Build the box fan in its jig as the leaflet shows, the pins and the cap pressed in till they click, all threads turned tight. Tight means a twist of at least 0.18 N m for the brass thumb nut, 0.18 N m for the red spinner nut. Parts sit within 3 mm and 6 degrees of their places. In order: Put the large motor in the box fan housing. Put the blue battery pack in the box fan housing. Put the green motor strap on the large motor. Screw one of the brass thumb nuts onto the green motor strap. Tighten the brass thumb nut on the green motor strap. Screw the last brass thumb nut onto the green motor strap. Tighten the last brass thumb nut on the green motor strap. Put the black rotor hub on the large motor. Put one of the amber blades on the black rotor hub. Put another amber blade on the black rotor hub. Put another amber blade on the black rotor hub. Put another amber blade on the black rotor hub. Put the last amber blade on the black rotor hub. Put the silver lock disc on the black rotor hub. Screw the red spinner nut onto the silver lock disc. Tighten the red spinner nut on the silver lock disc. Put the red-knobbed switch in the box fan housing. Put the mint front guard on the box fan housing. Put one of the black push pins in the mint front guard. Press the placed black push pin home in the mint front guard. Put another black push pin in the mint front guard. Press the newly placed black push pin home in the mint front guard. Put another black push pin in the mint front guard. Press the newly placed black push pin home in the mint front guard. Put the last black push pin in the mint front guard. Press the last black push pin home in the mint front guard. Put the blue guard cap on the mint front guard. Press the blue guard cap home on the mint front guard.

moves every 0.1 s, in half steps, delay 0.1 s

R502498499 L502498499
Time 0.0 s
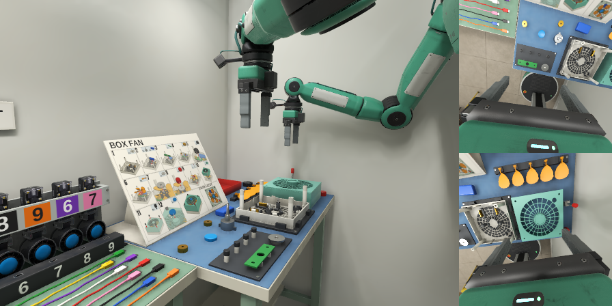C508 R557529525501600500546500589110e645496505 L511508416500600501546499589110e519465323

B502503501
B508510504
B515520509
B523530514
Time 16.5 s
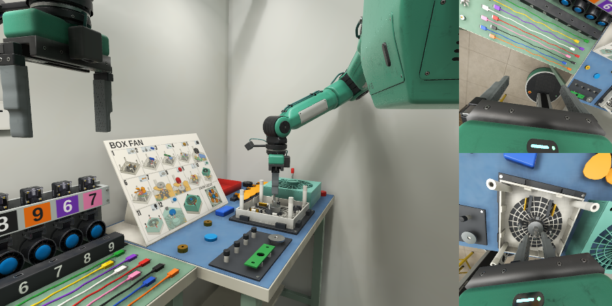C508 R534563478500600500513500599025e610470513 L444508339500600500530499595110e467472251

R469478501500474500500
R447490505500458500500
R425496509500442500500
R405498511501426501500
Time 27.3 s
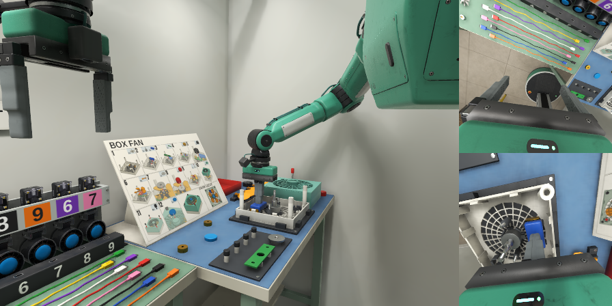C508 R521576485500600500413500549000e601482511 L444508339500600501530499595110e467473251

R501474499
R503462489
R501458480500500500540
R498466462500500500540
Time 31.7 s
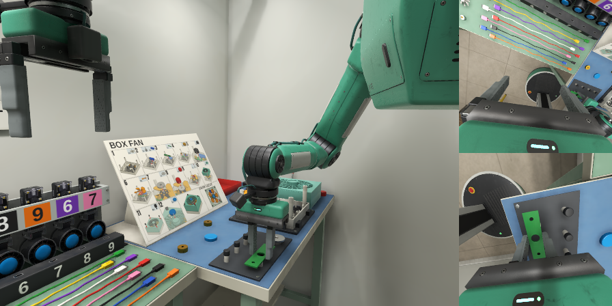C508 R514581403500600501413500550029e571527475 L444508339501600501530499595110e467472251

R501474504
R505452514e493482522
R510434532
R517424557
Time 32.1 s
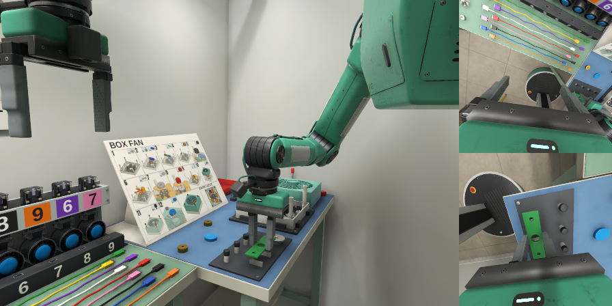C508 R514575405500600501413500550029e570526477 L444508339501600501530499595110e467472251

R524424583
R531438605
R533458616
R534478620
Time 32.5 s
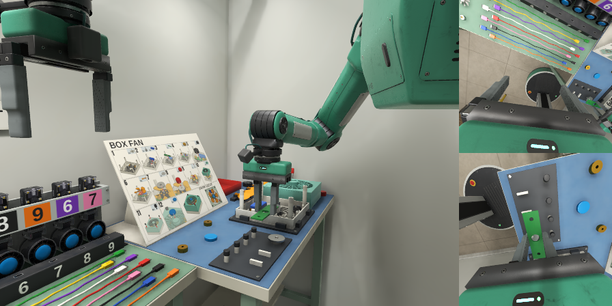C508 R519561423500600501413500550029e576515491 L444508339501600501530499595110e467472251

R534490623500500500500
R533496622
R533498622
R534500620500500500500
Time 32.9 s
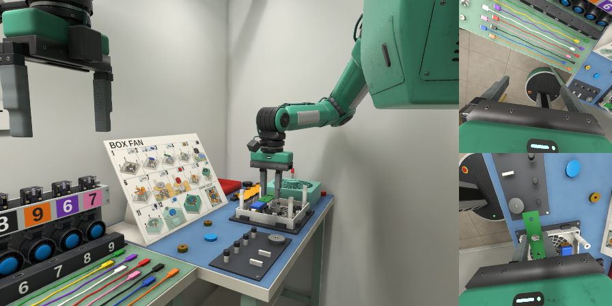C508 R526559448500600501413500549029e593495506 L444508339500600501530499595110e467472251

R533500619
R529498603
R523498585
R517498557
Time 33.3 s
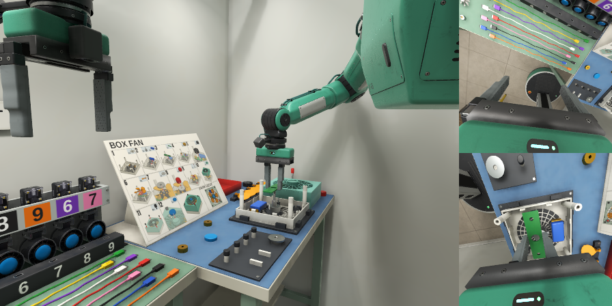C508 R532559471500600500413500549029e606473513 L444508339500600501530499595110e467472251

R510500534
R506506516
R504514504500500500500
R501528499
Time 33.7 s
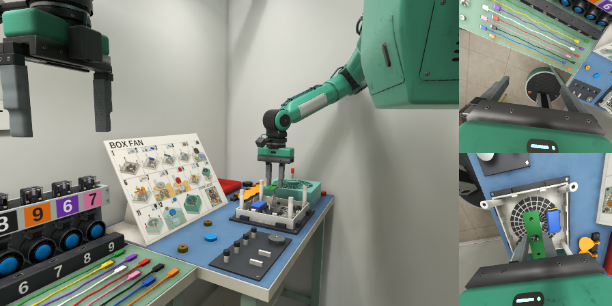C508 R533560479500600501413500549029e610466515 L444508339500600501530499595110e467472251

R501538499
R501538499
R500530497
R501518499
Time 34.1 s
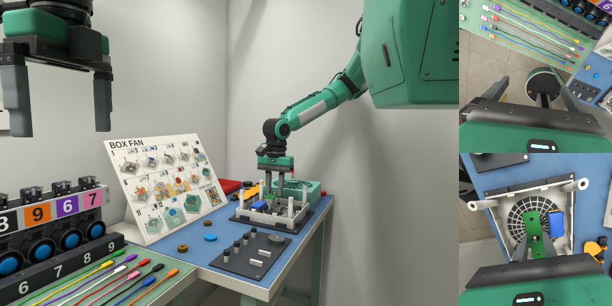C508 R533567479500600500413500549029e609470514 L444508339500600501530499595110e467472251

R503508497
hold
hold
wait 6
R500504497
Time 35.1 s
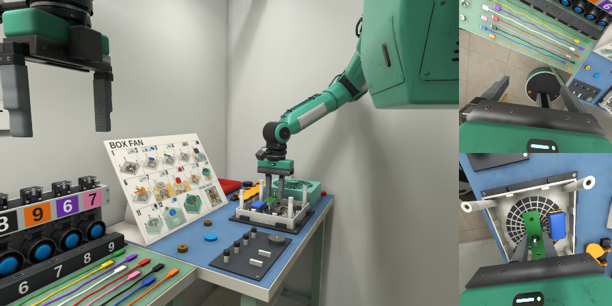C508 R534569478500600500413500549029e608472513 L444508339500600501530499595110e467472251

R499510496
R500512497
R501508499
R501506499
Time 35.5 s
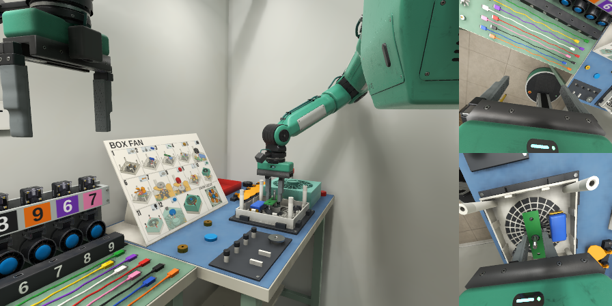C508 R533571478500600500413500549029e608474513 L444508339500600501530499595110e467472251

R501506499
R501510499
R500512497
R500514497
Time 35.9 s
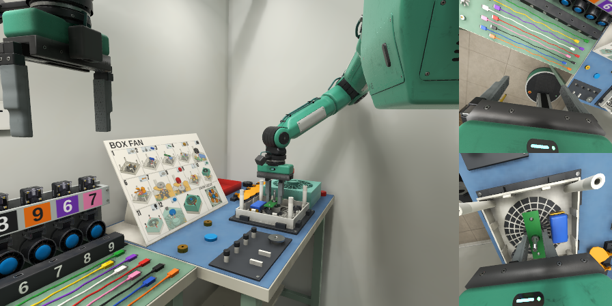C508 R533573478500600500413500549029e608475513 L444508339500600501530499595110e467472251

R501514499
hold
R501502499
hold
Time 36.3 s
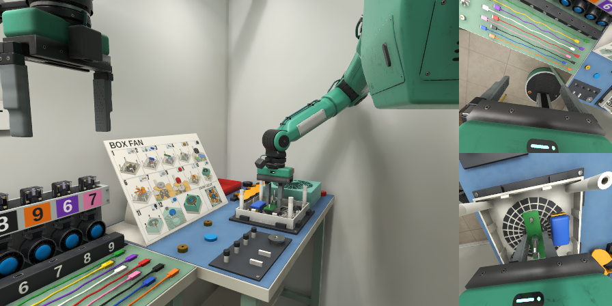C508 R533575478500600501413500549029e607476512 L444508339500600501530499595110e467472251

hold
R501502499499500501510
hold
R501502499500500500500
hold
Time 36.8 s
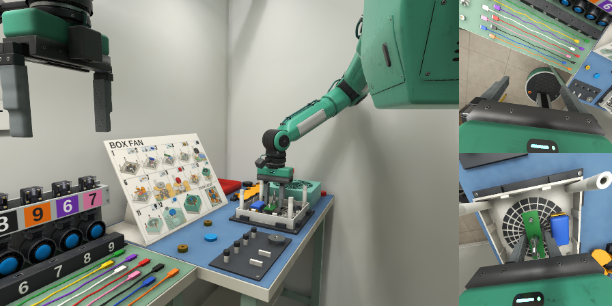C508 R533575478500600500413500549039e608476512 L444508339500600501530499595110e467472251

R503496497
R503488497
R501468499
R499444499
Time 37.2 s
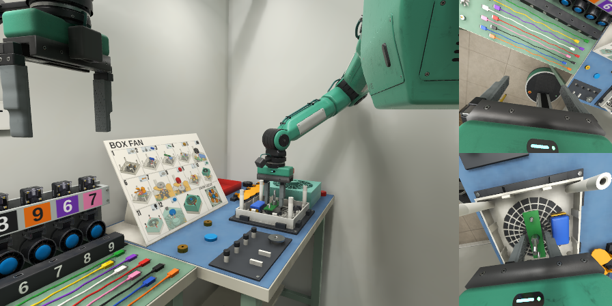C508 R533574478500600500413500549039e608476512 L444508339500600500530499595110e467472251

R490430495500498500503
R475430488
R451442479500496500500
R425462471500492500500
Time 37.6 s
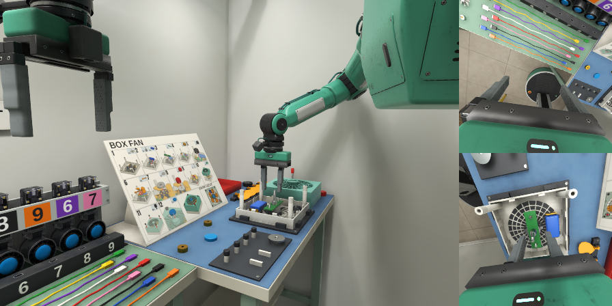C508 R530561477500600500412500548042e608471514 L444508339500600501530499595110e467472251

R405480464500490500500
R393494460500490500500
R387506457501490501500
R385518454501490501500
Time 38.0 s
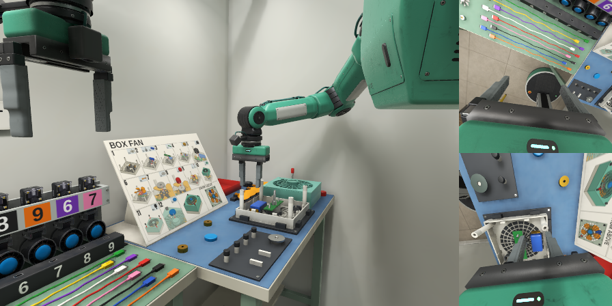C508 R509558470500600500409500542042e595486511 L444508339500600500530499595110e467472251

R389534455501490501500
R397552458501490501500e398560450
R417562465501492501500
R439566475501494501500
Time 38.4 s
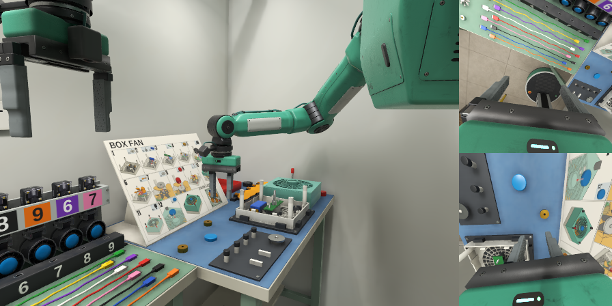C508 R487566461500600500407500536042e573501501 L444508339500600501530499595110e467472251

R462560486501496501500
R482546495
R494528497
R501514499
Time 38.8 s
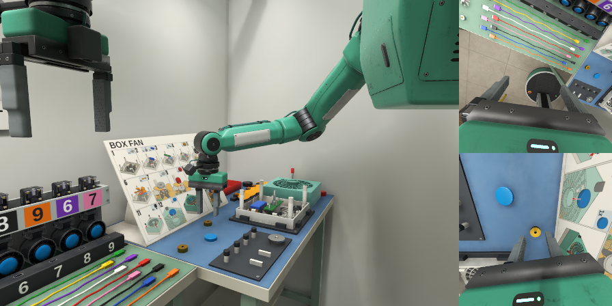C508 R479577458500600501406500533042e564508494 L444508339500600501530499595110e467472251

hold
R501500501500500500500
hold
hold
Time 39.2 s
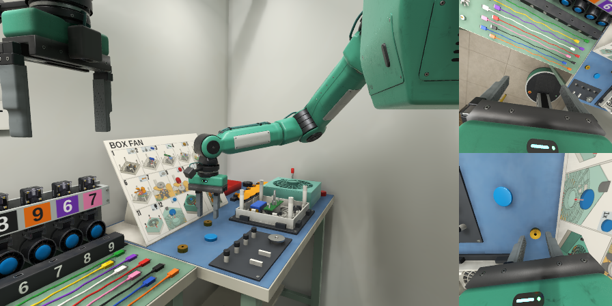C508 R479579458500600501406500533042e564508494 L444508339500600501530499595110e467472251

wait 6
R503504500
R503510500
R504520499
R504524499
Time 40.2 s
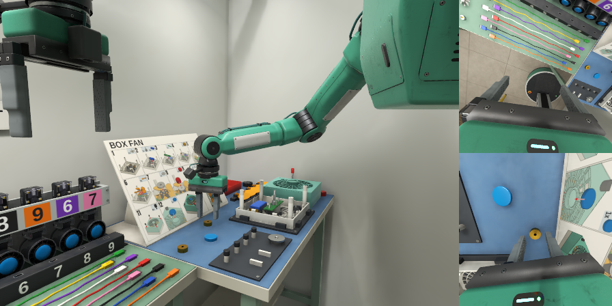C508 R479580458500600501406500533042e564509493 L444508339500600501530499595110e467472251

R501522499
R501514499
R501506499
hold
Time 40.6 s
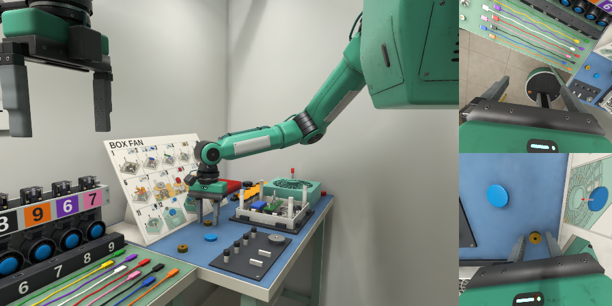C508 R479584458500600501406500533042e564510492 L444508339500600501530499595110e467472251

hold
R501498499500500500460
R501498499500500500460
R501498499500500500460
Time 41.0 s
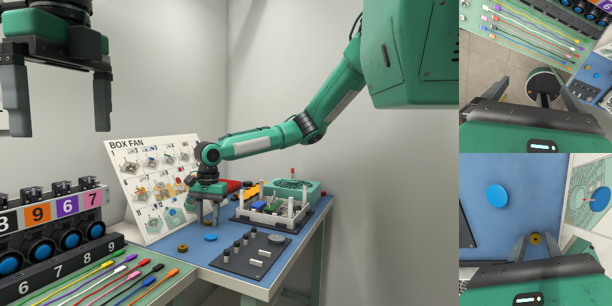C508 R479585458500600501406500533030e564510492 L444508339500600501530499595110e467472251

hold
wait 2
R503488500
R506474500500496500500
R514452503500486500500
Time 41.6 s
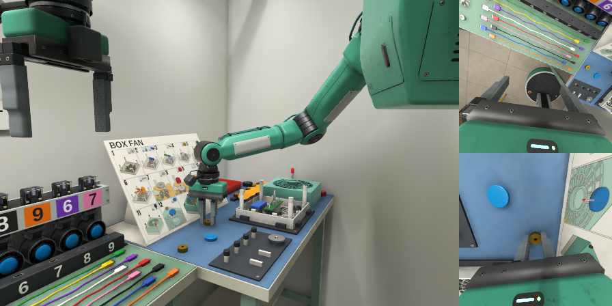C508 R480583458500600501406500533024e564510492 L444508339501600501530499595110e467472251

R527434505500474500500
R545418511500452500500
R563412513500430500500
R577420516500416500500
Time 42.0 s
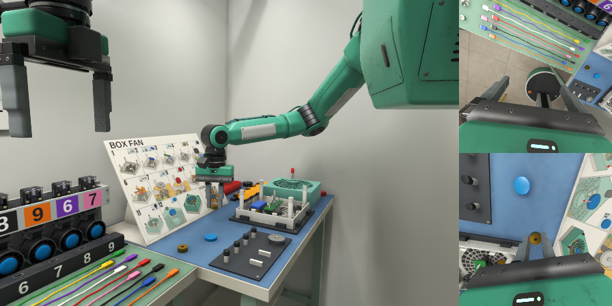C508 R486569460500600501400500508024e568503498 L444508339501600501530499595110e467472251

R585434520499408499500
R588456520499402499500
R588476520499402499500
R590500518499400499500
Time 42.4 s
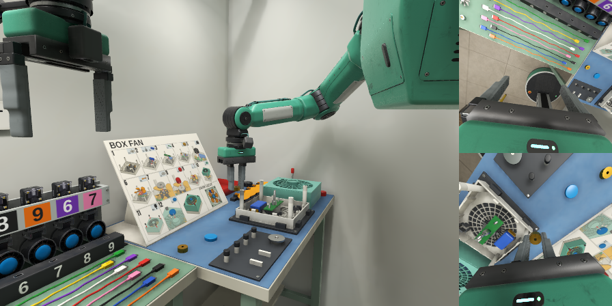C508 R503558463500600500417500444024e580489509 L444508339500600501530499595110e467472251

R587518518500402500500
R583538517500408500500
R576546515500416500500
R562544511500432500500
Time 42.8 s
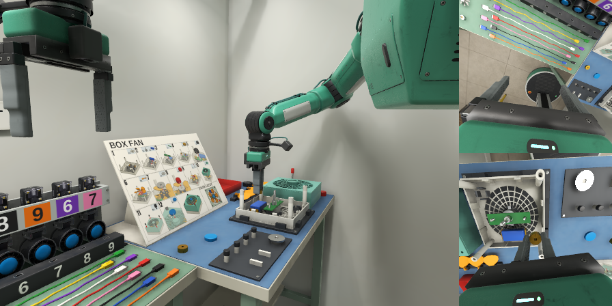C508 R520563467500600500470500405024e594478514 L444508339500600501530499595110e467472251

R543532509500452500500
R525520504500474500500
R511508501500488500500
hold
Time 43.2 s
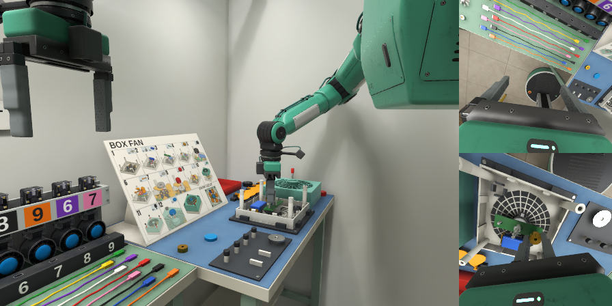C508 R528569469500600500500500400024e599475514 L444508339500600501530499595110e467472251

R501498499
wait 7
R500506497
R499512499
R499512499
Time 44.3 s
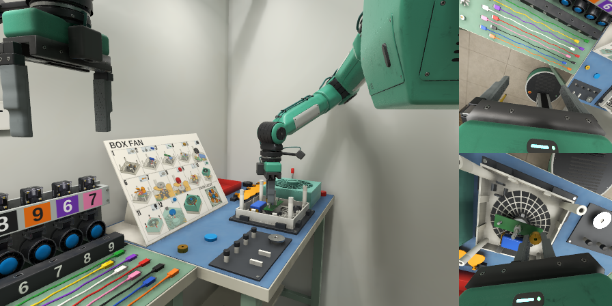C508 R528569469500600500501500400024e599475514 L444508339500600501530499595110e467472251

R501510499
R503510497
R501512499
R501506499
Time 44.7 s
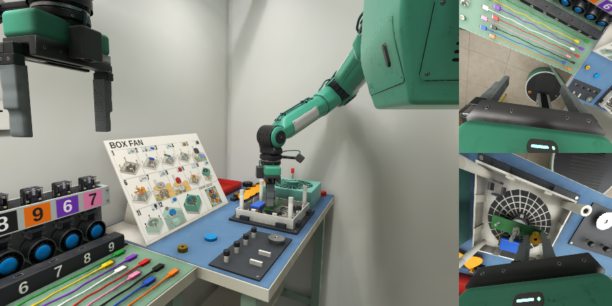C508 R528572469500600500501500400024e598476514 L444508339500600501530499595110e467472251

R501502499
hold
hold
R501502499500548500500
R501502499500596500500
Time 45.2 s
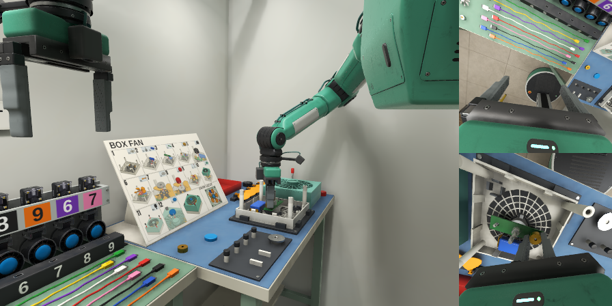C508 R528573469500600500498500400024e598477514 L444508339500600501530499595110e467472251

R501502499500620500500
R501502499500624500500
R501502499500624500500
R501502499499624499500
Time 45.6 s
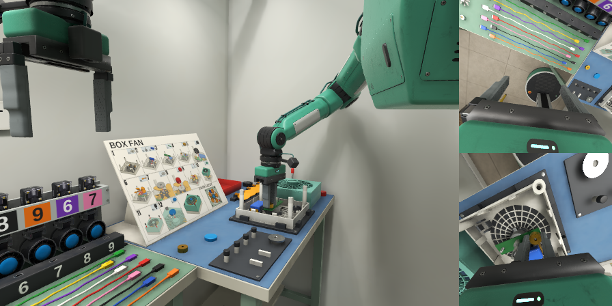C508 R528573469500600500424500434024e600479513 L444508339500600501530499595110e467472251

R501502499499622499500
R501502499500624500500e502510496
R501502499500624500500
R501502499499624499500
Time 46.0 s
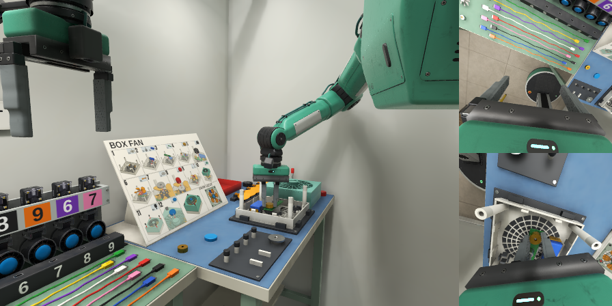C508 R528573469500600500401500515024e601480512 L444508339500600501530499595110e467472251

R501502499499624499500
R501502499499624499500
R501502499499624499500
R501502499499624499500
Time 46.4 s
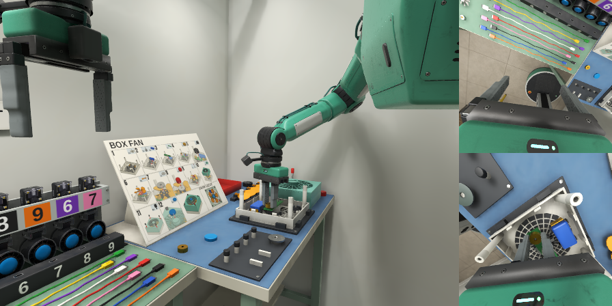C508 R528573469500600500449500586024e603483511 L444508339500600501530499595110e467472251

R501502499499622499500
R501502499499622499500
R501502499499624499500
R501502499500624500500
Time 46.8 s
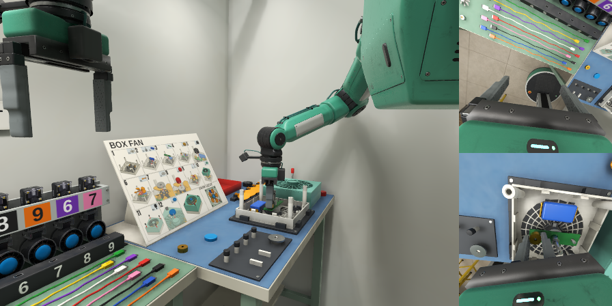C508 R528573469500600500532500595024e605486509 L444508339500600501530499595110e467472251

R501502499500624500500
R501502499499624499500
R501502499499624499500e511524485
R501502499500624500500
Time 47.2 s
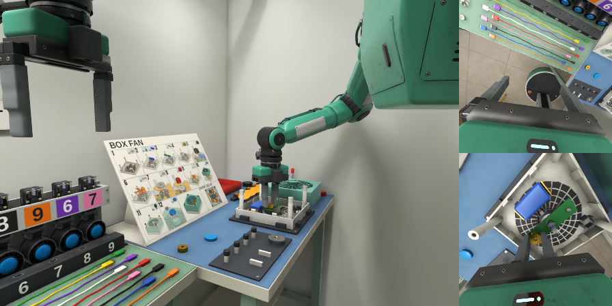C508 R528573469500600500593500536024e608491506 L444508339500600501530499595110e467472251

R501502499500624500500
R501502499500624500500
R501502499500624500500
R501502499499616499500
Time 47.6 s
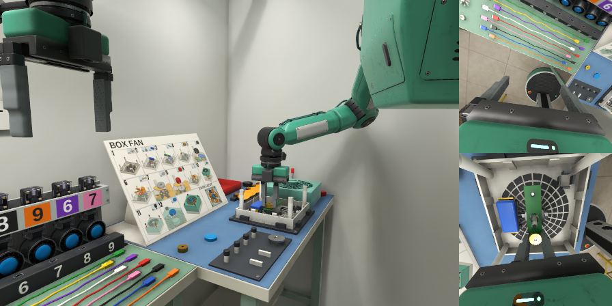C508 R528573469500600500588500452024e612496503 L444508339501600501530499595110e467472251

R501502499499574499500e514540471
R501502499500530500500
hold
R501502499500502500500
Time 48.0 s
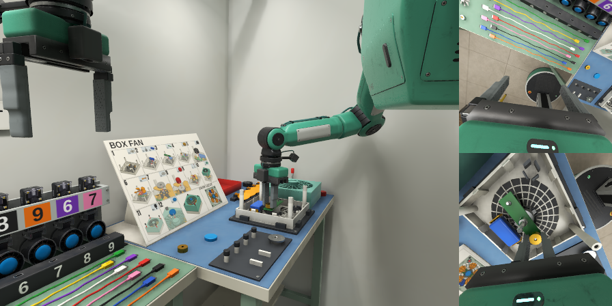C508 R528573469500600500559500419024e615502498 L444508339500600501530499595110e467472251

hold
R501502499500500500510
hold
hold
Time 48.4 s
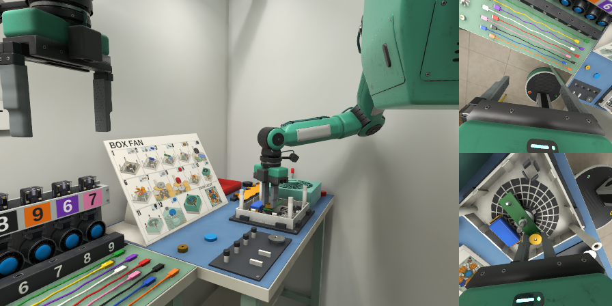C508 R528574469500600500559500419034e615503497 L444508339500600501530499595110e467472251

hold
R501496499500494500500
R501496499500454500500
R501498499500410500500
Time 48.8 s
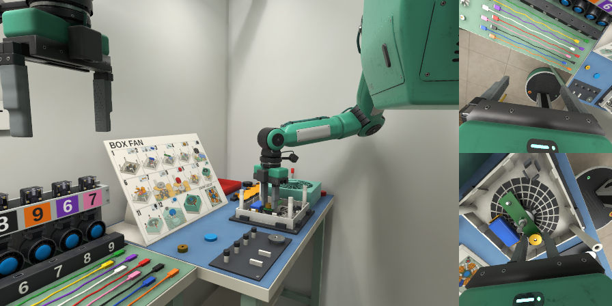C508 R528574469500600500562500422034e615503497 L444508339500600501530499595110e467472251

R501498499500386500500
R501498499499382501500
R503498500500382503500
R503498500501382501500
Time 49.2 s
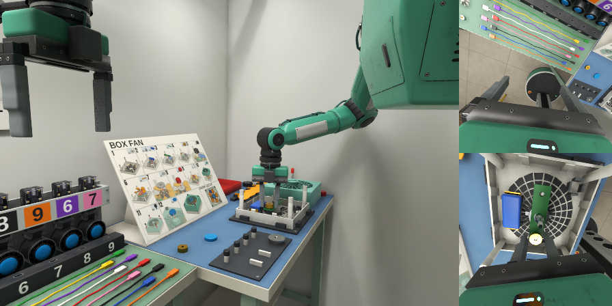C508 R528574469500600500599500490034e611496503 L444508339500600501530499595110e467472251

R501498499500382500500
R501498499500382500500
R501498499500382500500
R501498499500382500500
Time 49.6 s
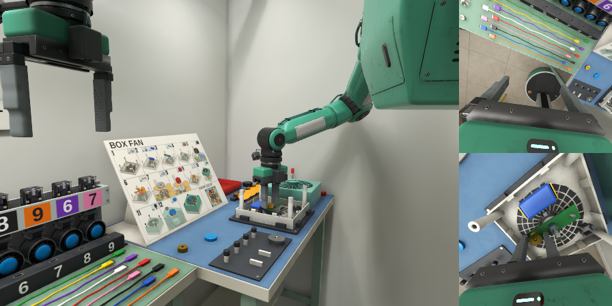C508 R528574469500600500574500568034e608490507 L444508339500600501530499595110e467472251

R501498499500382500500
R503498500500382500500
R503498500499382501500
R501498499499382501500
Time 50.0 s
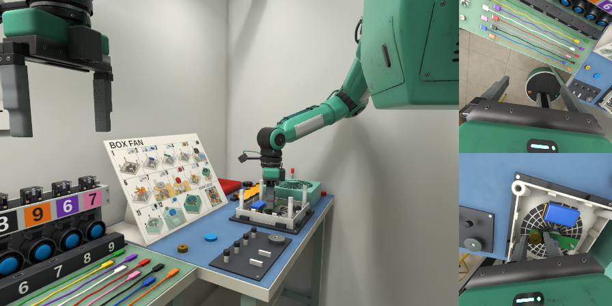C508 R528573469500600500498500600034e605486509 L444508339500600501530499595110e467472251

R501498499501382501500
R501498499501382501500
R501498499500384500500
R500498500500382500500
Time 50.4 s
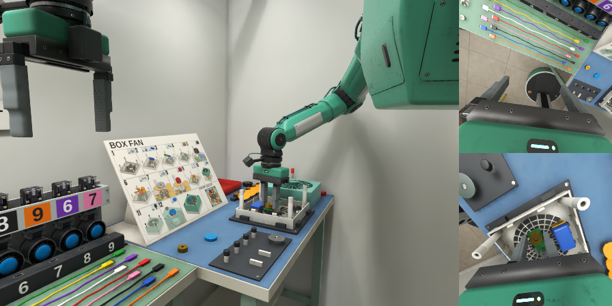C508 R528573469500600500424500565034e603483511 L444508339500600501530499595110e467472251

R500498497501382501500
R501498499500382503500
R501498499499380501500
R501498499500382500500
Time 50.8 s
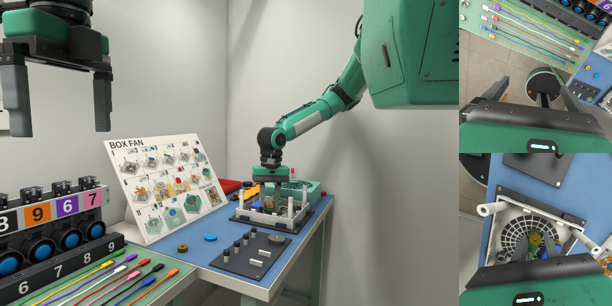C508 R528573469500600500401500487034e602481512 L444508339500600501530499595110e467472251

R501498499501382501500
R501498499501382501500
R501498499500382500500
R501498499500390500466
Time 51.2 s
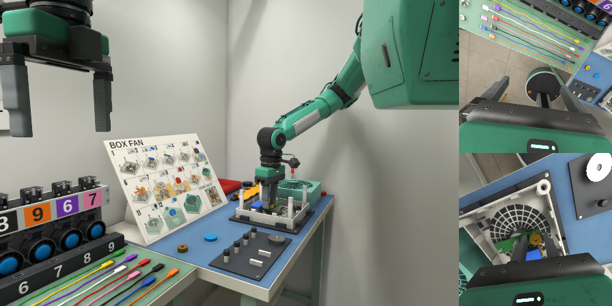C508 R528573469500600500444500417034e600479513 L444508339500600501530499595110e467472251

R501498499500430500500
R501498499500472500500
hold
R501498499500508500500
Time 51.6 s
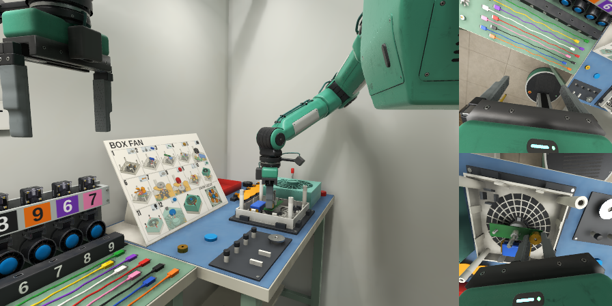C508 R528573469501600500483500401024e599478513 L444508339500600501530499595110e467472251

R501498499500548500500
R501498499500590500500
R501498499500614500500e501504499
R501498499500618500500
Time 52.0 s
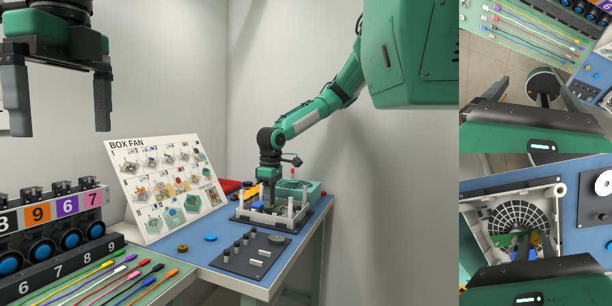C508 R528573469500600500444500417024e599479513 L444508339500600501530499595110e467472251

R501498499500618500500
R501498499500620500500
R501498499500620500500
R501498499499618499500
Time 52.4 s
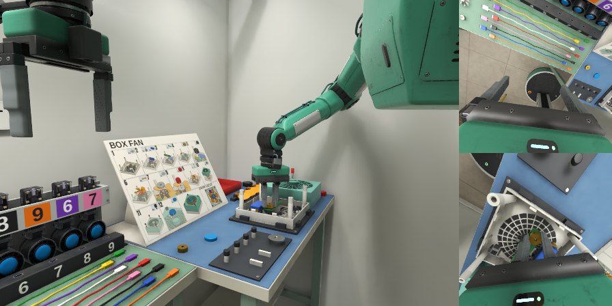C508 R528573469500600500401500488024e601480512 L444508339500600501530499595110e467472251

R501498499499618499500
R501498499500620500500
R501498499501620499500
R501498499500620497500
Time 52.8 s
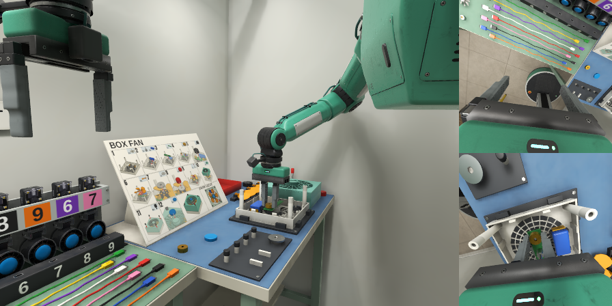C508 R528573469500600500425500566024e603482511 L444508339500600501530499595110e467472251

R501498499499620499500
R501498499500620500500
R501498499500618500500
R501498499500618500500
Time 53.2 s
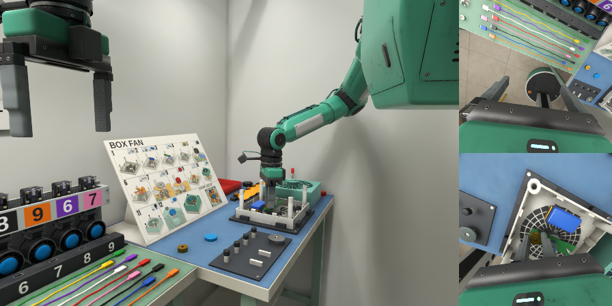C508 R528573469500600500501500600024e605485509 L444508339500600501530499595110e467472251

R501498499500618500500
R501498499499620499500
R501500499499620499500
R500500497500620500500e509522486
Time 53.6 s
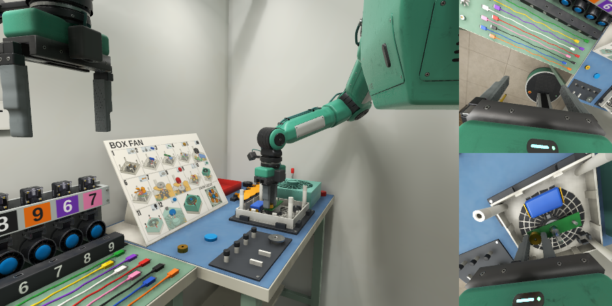C508 R528574469500600500575500566024e608489507 L444508339500600501530499595110e467472251

R501500499500618500500
R501500499500620500500
R501500499500620500500
R501500499500620500500
